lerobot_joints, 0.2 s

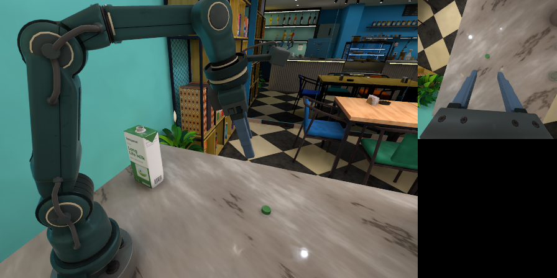R joints 9 7 78 0 72 -146, 320 -89 1221, 38 -5 -93, -64 -74 -22, 48. Camera 53 -325 1406, 52 73 -45, 82 -58 0
{"j1.pos": 8.8, "j2.pos": 7.2, "j3.pos": 78.3, "j4.pos": 0.4, "j5.pos": 72.3, "j6.pos": -145.9, "grip.pos": 60}

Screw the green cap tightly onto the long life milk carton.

{"j1.pos": 9.0, "j2.pos": 23.5, "j3.pos": 67.7, "j4.pos": 0.8, "j5.pos": 68.9, "j6.pos": -153.1, "grip.pos": 60}
